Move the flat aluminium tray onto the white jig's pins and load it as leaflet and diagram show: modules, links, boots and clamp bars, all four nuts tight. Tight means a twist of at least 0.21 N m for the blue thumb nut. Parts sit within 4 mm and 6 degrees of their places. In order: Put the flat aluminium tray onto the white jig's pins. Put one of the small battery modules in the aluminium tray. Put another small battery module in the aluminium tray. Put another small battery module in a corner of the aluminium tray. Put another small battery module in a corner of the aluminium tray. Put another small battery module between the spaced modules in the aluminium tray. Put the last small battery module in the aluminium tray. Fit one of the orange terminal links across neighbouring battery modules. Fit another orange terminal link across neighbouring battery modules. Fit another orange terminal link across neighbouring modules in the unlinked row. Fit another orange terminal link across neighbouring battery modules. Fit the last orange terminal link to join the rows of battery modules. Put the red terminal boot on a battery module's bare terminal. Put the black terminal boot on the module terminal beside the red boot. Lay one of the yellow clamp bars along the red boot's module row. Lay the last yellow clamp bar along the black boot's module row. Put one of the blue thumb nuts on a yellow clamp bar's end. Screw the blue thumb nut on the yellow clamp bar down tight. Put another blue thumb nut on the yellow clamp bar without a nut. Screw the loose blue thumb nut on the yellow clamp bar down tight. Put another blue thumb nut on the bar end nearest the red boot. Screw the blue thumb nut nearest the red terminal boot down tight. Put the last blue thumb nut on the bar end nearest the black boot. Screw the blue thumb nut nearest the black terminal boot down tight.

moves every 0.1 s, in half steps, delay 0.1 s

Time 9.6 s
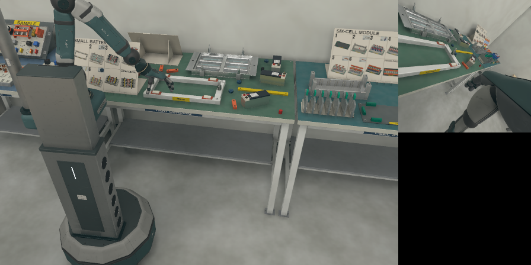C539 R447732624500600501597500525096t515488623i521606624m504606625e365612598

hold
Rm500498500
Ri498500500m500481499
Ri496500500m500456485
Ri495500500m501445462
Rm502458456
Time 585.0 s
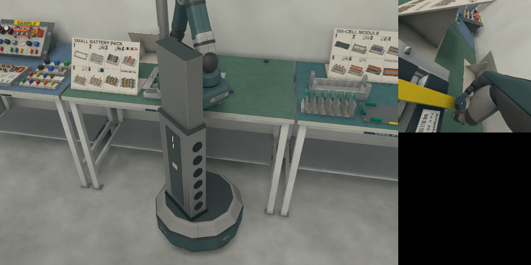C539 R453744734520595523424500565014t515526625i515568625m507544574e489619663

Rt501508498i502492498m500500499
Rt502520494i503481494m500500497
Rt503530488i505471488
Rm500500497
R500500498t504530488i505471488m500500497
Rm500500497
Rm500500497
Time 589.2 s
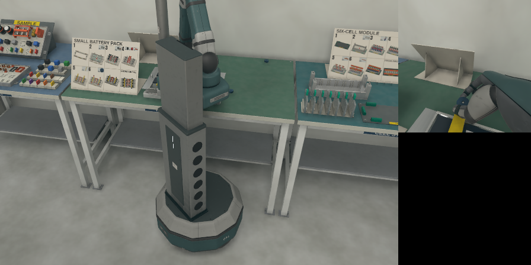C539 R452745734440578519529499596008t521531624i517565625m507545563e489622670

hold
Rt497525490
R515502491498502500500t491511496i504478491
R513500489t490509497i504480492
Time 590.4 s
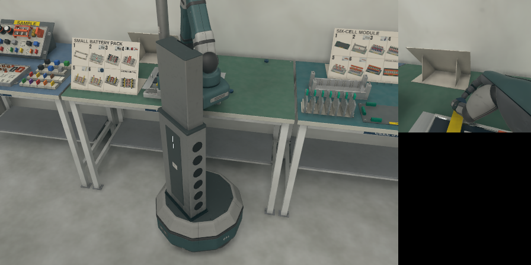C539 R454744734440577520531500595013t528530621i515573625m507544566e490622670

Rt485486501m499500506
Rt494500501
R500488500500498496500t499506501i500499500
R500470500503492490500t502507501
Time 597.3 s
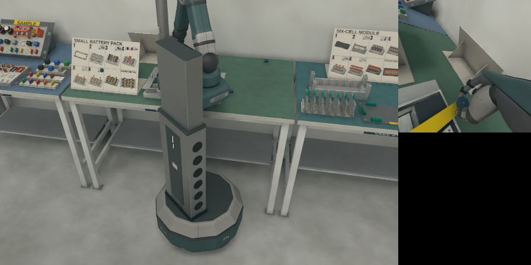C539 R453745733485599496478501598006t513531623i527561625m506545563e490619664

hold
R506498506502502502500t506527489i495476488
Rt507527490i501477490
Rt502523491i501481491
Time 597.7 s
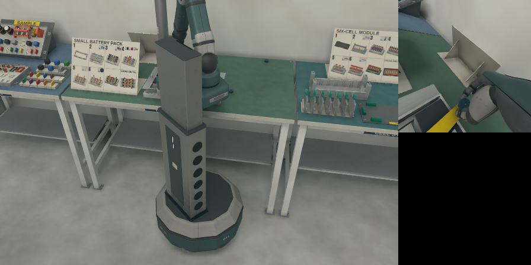C539 R451745733481598497482500598003t518533623i520559624m506545563e490620664

R514496503500506504500
R512496503499520514500
R520498503496530524500
R524498502498534528500t500521492i501482492
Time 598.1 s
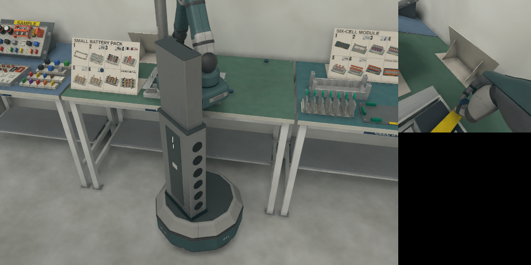C539 R450745733476597498489500599003t518534623i518560624m506545563e490620664

R526498500500534528500t501520492i502483493
R528500498502534530500t501519493
R530500496504536534500t502518493i502486494
R528500496508536539500t501517494i499486494
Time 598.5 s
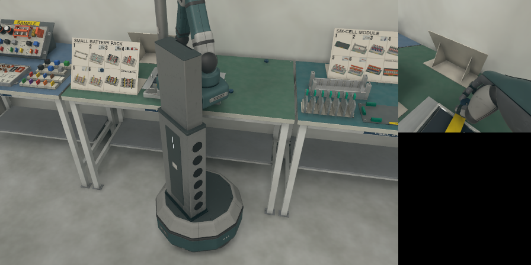C539 R451745734454588507515500599003t516534623i520559624m506545563e490621667

R528500496508530535500
R526500496505518520500
Rt502517494i500486494
R526498494t501516495i500488495
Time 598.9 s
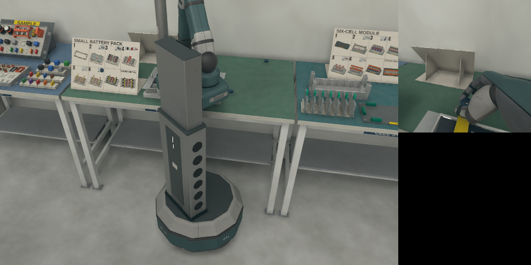C539 R450745734440577519529500596004t516533623i518559624m506545563e488623670

hold
Rt498512496i500492497
Rt499503499i500499500
Rt499500499i500502500
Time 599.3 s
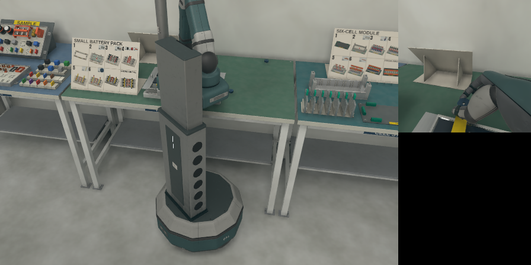C539 R452745735439577520531500595009t519529625i517561625m506545563e489623670

Rt498499499i500503500
R506498494t498494499i500506499m500500502
Rt496492500i499510500m500499506
R498500498t496492500i498511500m500498507
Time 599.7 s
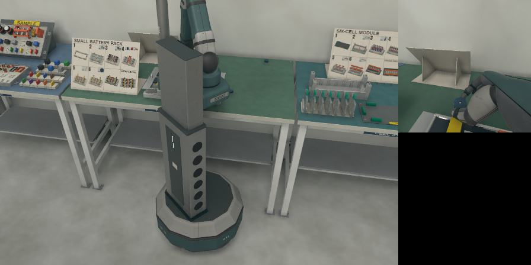C539 R454745734439577520531500595018t518523624i517568625m506544564e489622670

Rt497497500i498505500m500499507
R500492500500498498500t499500500i499500500m500500505
R498474500500494492500m500501504
R498464500503486484500
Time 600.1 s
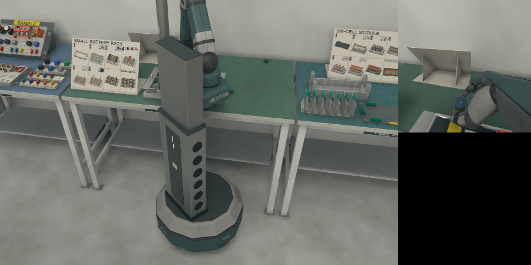C539 R454744733440578519531500595026t515518624i515575625m506543572e490622669

R498474500506478474500
R496488502508472466500
R494494504508468464500
R494496502508466464500
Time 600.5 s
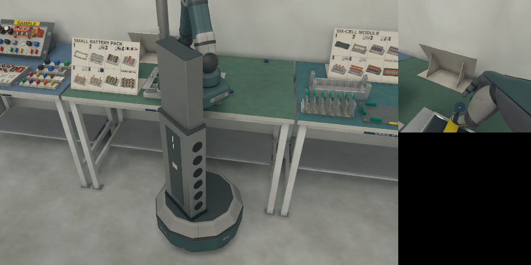C539 R454739733452587514515492599025t515519624i515574625m506544574e492618662

R494496500508466464500
R494494500508466466500
R494496500506466466500
R494496500506464466500
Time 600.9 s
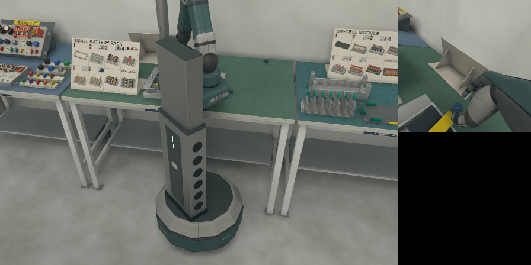C539 R453739734474596510486486598025t515519624i515574625m506544574e492617660

R494496500508464468500
R492496498508464468500
R492496498508464468500
R494498498508464468500
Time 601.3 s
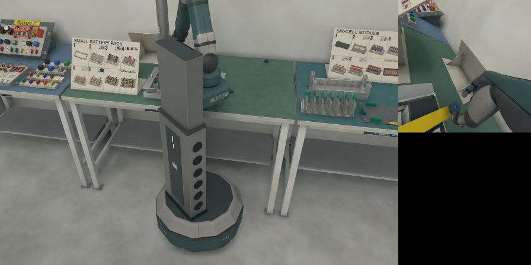C539 R453738734495599512457488589025t515519624i515574625m506544574e492617658

R496498498508462470500
R494498498508464472500
R494498498505470476500
R496498498503478482500
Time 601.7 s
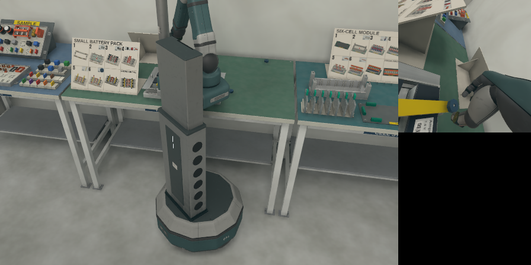C539 R452738733516597520430497571025t515519624i515574625m506544574e491617657

R500498498503488490500
hold
R500500500
hold
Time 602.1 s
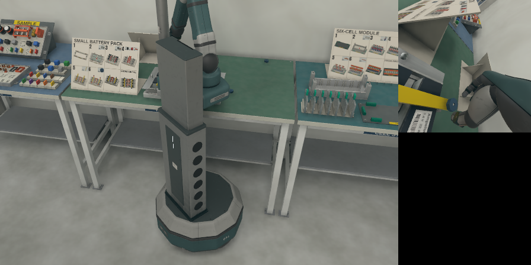C539 R453737733520595523424500565025t515519624i515574625m506544574e491616657

R500504500498506504500
R500514502489518509500
R502526502487524513500
R502532502491516509500
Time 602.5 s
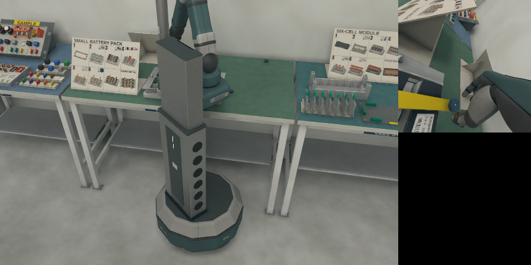C539 R452740733516598515432500573025t515519624i515574625m506544574e490618660

R500528500t500509500i500491500
R500516500t500512500i500489500
R500504500500500500500t500511500i500489500
Rt500502499i500497499
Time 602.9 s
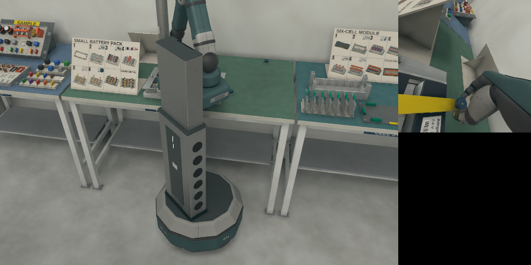C539 R452744733515598514433500575014t515526625i515567626m506544574e489619663

Rt501513496i502486496m500500498
Rt502524491i504476490m500500497
Rt503529489i505472488m500500497
Rt502530489i504471488m500500497
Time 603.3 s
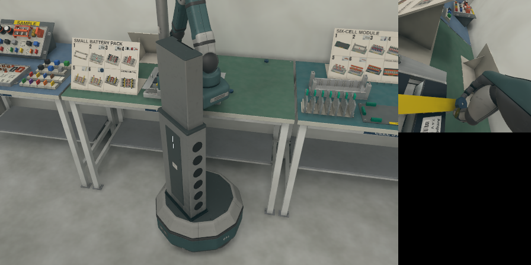C539 R452744733515598513433500575012t516528624i516565625m506544572e489619663

Rt501526491i504475490m500500497
Rt502529489i505472489m500500497
Rm500500497
R504498502498506504500m500500497
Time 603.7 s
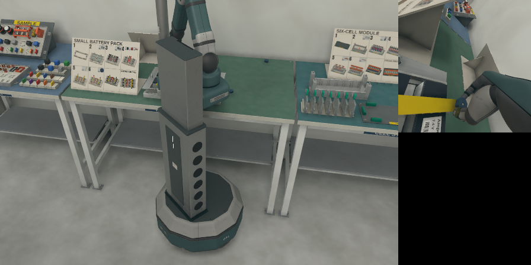C539 R452744733515598513433500575011t516528624i515565625m506544568e489619663

R506498504491522511500m500500497
R506498504485534519500
R508498504485538523500m500500497
R510498505489540523500
